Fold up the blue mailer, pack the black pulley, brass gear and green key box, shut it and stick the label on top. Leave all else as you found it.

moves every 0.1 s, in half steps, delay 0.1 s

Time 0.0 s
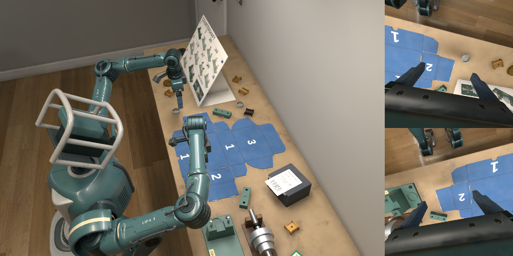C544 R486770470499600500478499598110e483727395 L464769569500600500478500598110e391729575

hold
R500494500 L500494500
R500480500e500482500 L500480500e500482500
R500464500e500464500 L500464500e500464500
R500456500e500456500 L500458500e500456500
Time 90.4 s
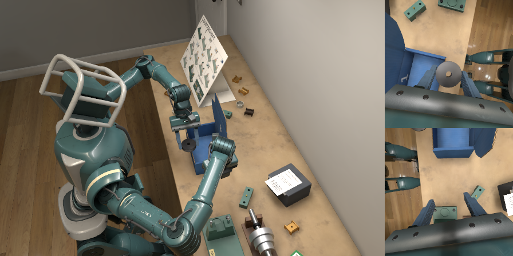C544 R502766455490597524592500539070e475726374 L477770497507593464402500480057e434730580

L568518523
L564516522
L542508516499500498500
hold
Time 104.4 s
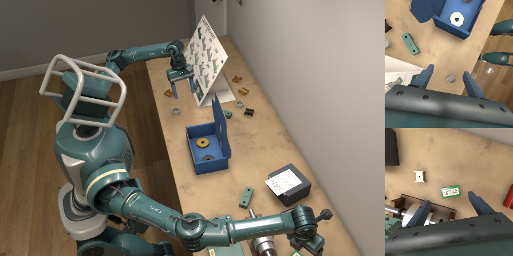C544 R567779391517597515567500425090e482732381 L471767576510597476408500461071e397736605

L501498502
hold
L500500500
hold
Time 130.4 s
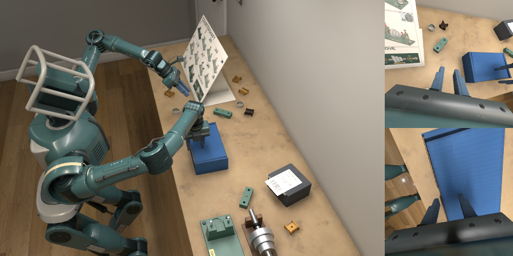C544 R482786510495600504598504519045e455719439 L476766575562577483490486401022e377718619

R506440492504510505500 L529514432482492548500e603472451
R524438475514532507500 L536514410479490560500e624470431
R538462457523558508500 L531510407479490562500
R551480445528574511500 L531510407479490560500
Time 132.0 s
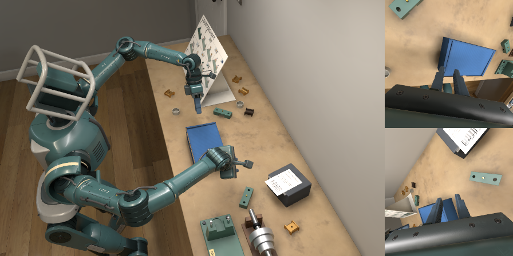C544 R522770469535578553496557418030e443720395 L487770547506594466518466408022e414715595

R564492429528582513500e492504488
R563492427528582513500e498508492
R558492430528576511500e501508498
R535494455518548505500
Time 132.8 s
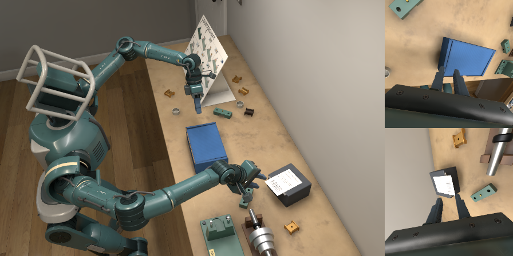C544 R540767449562570534438571467030e441720392 L487770547506594466518466408022e414715595

hold
R499500502
hold
hold
R500502500
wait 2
R519538507508502483500e507528494
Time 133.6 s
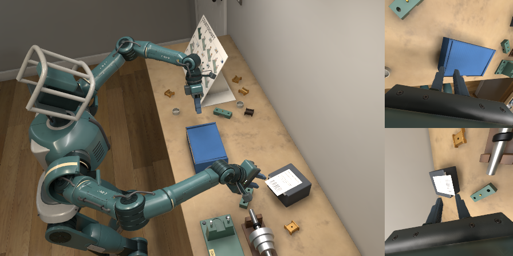C544 R540767449562570534438571467030e441720392 L487770547506594466518466408022e414715595

R537572515514502469500e513550494
R543580521517500471500e520556505
R544556523513500478500e525556516
R542538524508500483500
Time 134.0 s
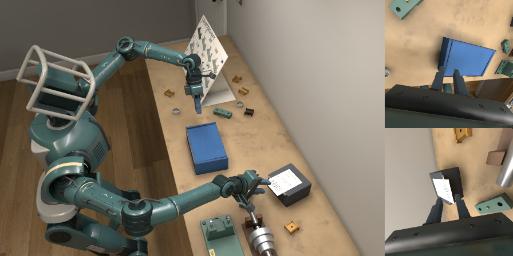C544 R548781453574554540452584475030e445731393 L487770547506594466518466408022e414715595

R541528520504500491500
R526514514
hold
R502500499
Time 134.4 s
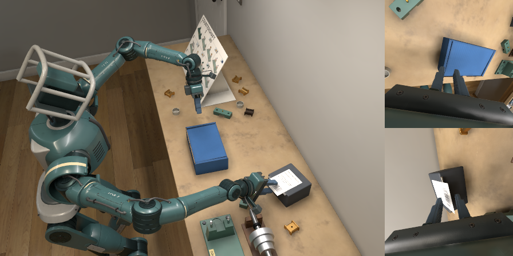C544 R554785456576550541456586476030e449735398 L487770547506594466518466408022e414715595

hold
hold
R500500500500500500470 L500500500500500500478
hold
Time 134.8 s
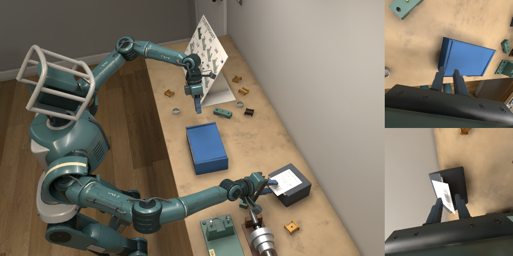C544 R554785456576550540456586476030e449735398 L487770547506594466518466408022e414715595

hold
hold
hold
R499506498500500500500
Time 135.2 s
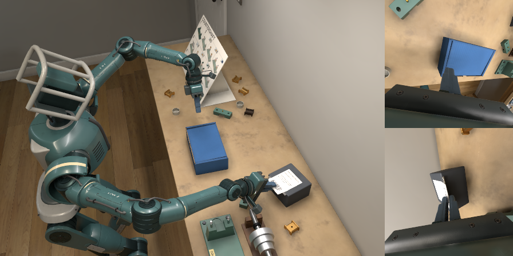C544 R554782456577549541457587477002e449735398 L487769547506594466518466408000e414715595

R495520497
R493508498
R493492496
R491472496
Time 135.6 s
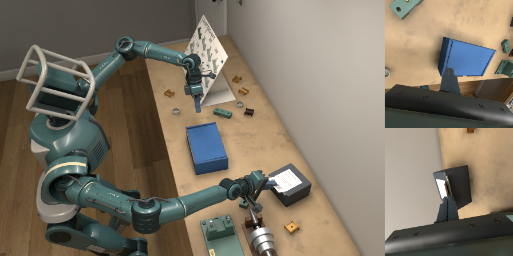C544 R555782456577548541458588478000e449735397 L487770547506594466518466408000e414715595

R488448495
R484430494
R475426492499498502500
R457432503500488500500
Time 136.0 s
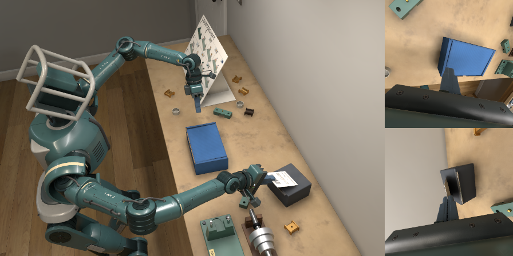C544 R552771455577550541456587477000e446731395 L487770547506594466518466408000e414715595

R439444527500476500500
R426470564500460500500
R417490597502444499500
R410504611502436499500
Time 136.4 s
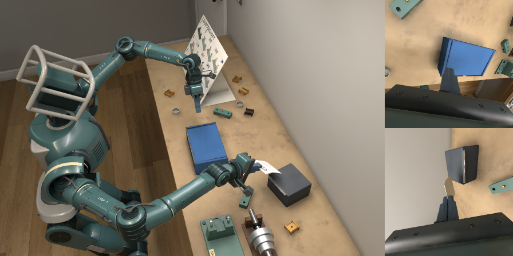C544 R538761463566550556462587468000e441729388 L487770547506594466518466408000e414715595

R408502612502436499500
R408500610502436499500
R408500610502434499500
R405502609502434499500
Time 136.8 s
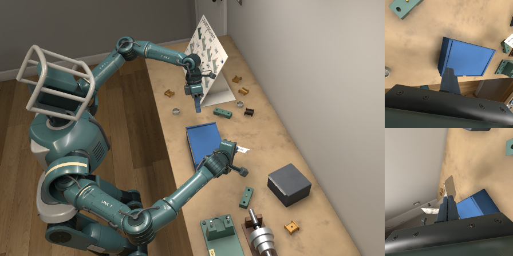C544 R516761489529549582483587454000e446739392 L487770547506594466518466408000e414715595

R405502607502434499500
R404502605502434499500e540516570
R412500596502440499500
R445500558502462499500
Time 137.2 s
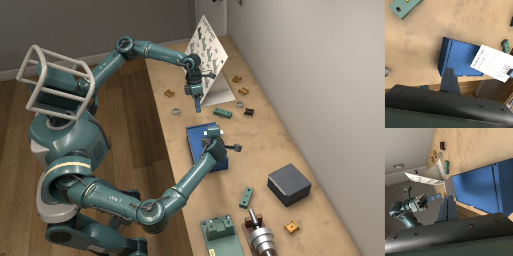C544 R498761508493547588503588453000e452742402 L487769547506594466518466408000e414715595

hold
R499500498
hold
hold
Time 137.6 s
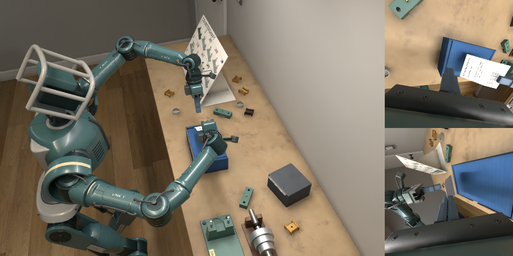C544 R493761513483547587509588454000e454743408 L487770547506594466518466408000e414715595

hold
R502500499
R504500499 L501498502
hold
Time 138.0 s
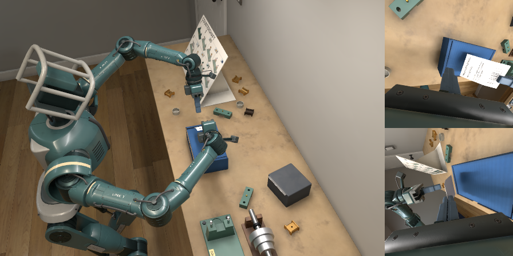C544 R494761513484547587509588454000e454743408 L487770547506594466518466408000e414715595

hold
hold
R497522503
R493542504500502500500 L502502493
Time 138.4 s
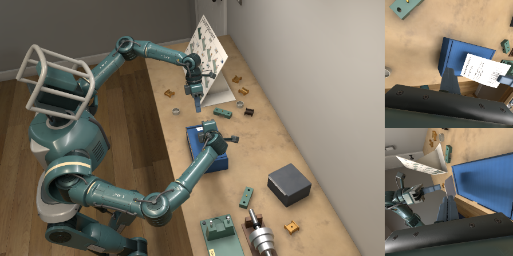C544 R494761513484547587509588454000e454743408 L487769547506594466518466408000e414715595

R494552500 L508512469
R498548492 L513520441
R502548485 L516526427
R503548481 L518530429
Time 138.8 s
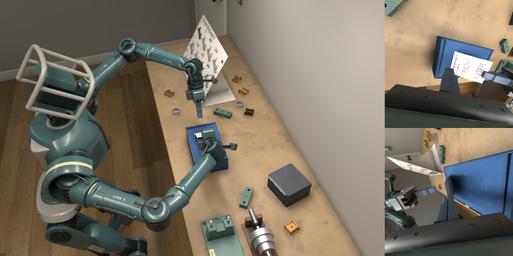C544 R493772513484547587508588454000e454748407 L489772539506594466518466408000e417715592

R502548483 L514546438
R503544487 L509560450
R502530493 L505562472
L504550491
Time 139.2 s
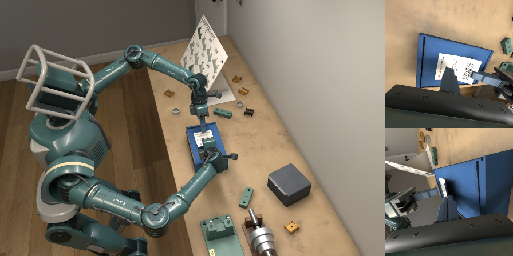C544 R493781509484547587508588454000e452753405 L492782527506594467518466408000e424719584

L500530500
hold
hold
L500512500
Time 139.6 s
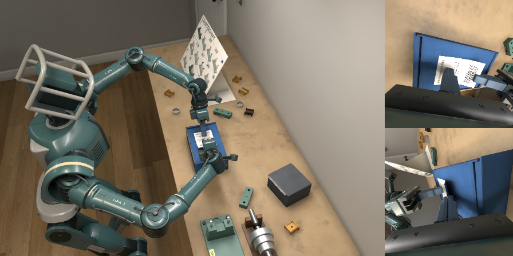C544 R493782509485547587509588454000e452754405 L492786527507594466517465408000e425721584

L502492491
L503472481
L507478459
L509500450e514496461
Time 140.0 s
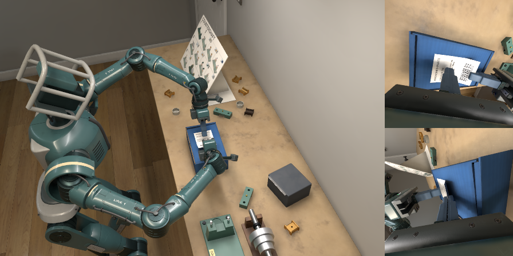C544 R493782509485547587508588454000e452754405 L492782524507594466518466408000e425720582

L505526464
L503532487
L500524500
hold
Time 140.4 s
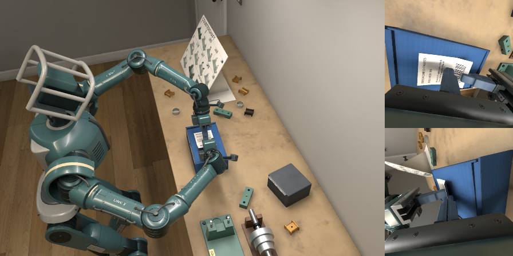C544 R493782509485547587509588453000e452754405 L493785518507594466517465408000e428721577

hold
R500496500501500502516
hold
hold
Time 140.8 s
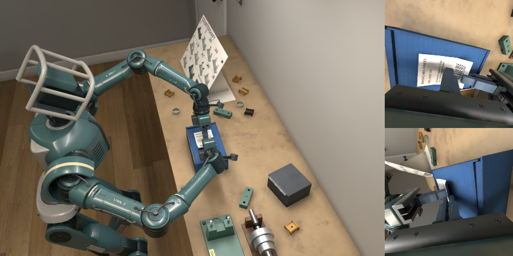C544 R493782510485547587509588453009e453754405 L493786518507594466517465408000e428721577

hold
R505498486
R508484467
R512468445 L501504496
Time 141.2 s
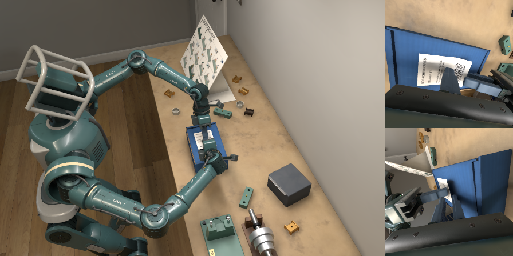C544 R494781508484547587508588454016e452754404 L493786518507594466517465408000e428721577

R511456433500502500500 L503480487
R508450423492508500500 L506472467
R500446417481514499500e468444442 L509486448
R494450417472522497500 L507514450
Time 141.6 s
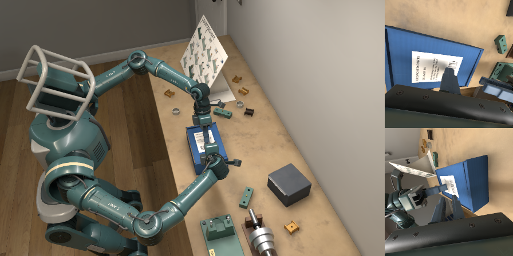C544 R496771493488550586506586450016e448749396 L494782513507594467518466408000e428720574

R492452415468528498500 L505534474
R490464432473524499500 L503530495
R495482466485512500500 L500516500
L499496502
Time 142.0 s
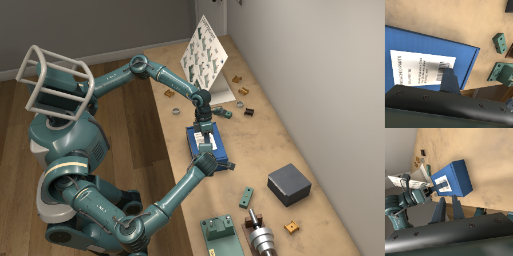C544 R494762477503566575498575434016e440738384 L495786508507594466517465408000e431722569

L499462504
R500500500 L499446504
L499462502
R500500500 L498490501
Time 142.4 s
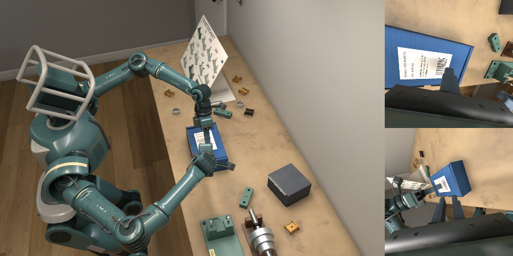C544 R494762477503567575498575433016e439737384 L495778508507594467518466408000e430719569

hold
hold
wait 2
R498500501
hold
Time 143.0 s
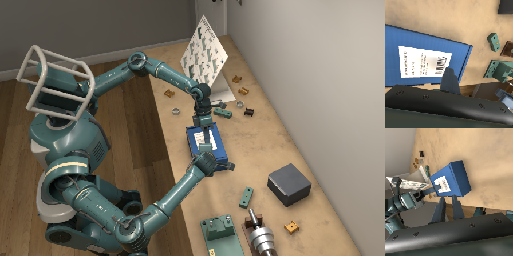C544 R494762477502567575498575433016e439737384 L495778508507594466518466408000e430719569

hold
hold
R500500500500500500534 L495470535500500500540
L489440567500500500540
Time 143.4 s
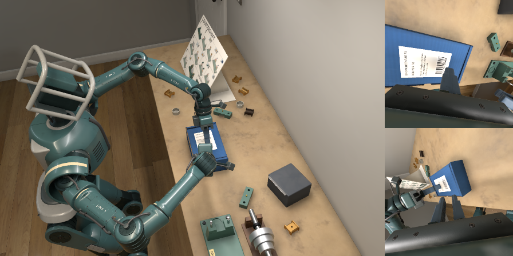C544 R494762477502567575498575433017e439737384 L495778509506594467518466408000e430719569

L484436595500500500540
L480458603500502500540e460478567
L482468609
L481468607
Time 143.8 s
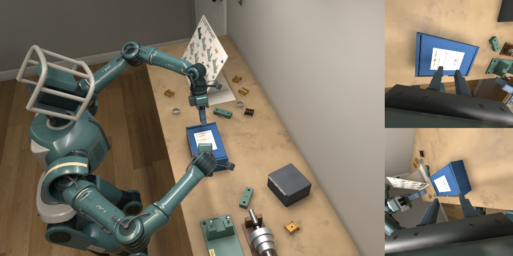C544 R494762477502567575498575433050e439737384 L491766529507594466517466408033e422714581

L479466607
L482470600
L489482565
L498494523
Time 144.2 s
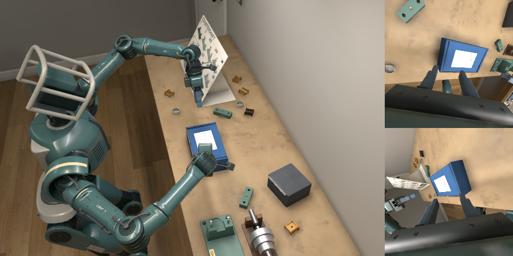C544 R494762477502567575498575433050e439737384 L487760550507594466517465408050e414713594

hold
hold
hold
hold
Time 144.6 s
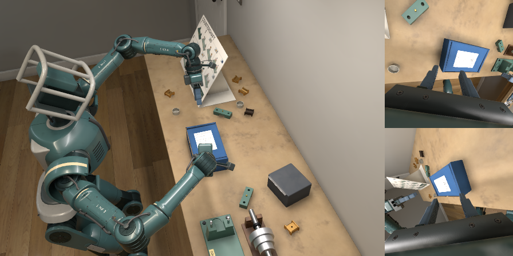C544 R494762477502567575498575433050e439737384 L487759551506594466517465408050e413713595

hold
hold
hold
hold
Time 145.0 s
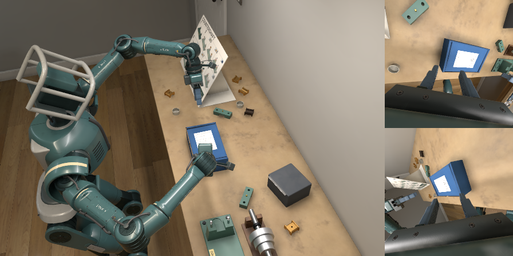C544 R494762477502567575498575433050e439737384 L487760551506594466517466408050e413713595

hold
hold
hold
hold
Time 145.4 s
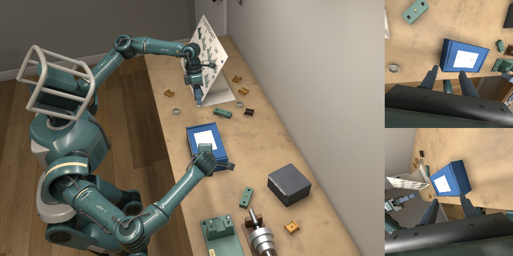C544 R494762477502567575498575433050e439737384 L487760551506594466517466408050e413713595

done
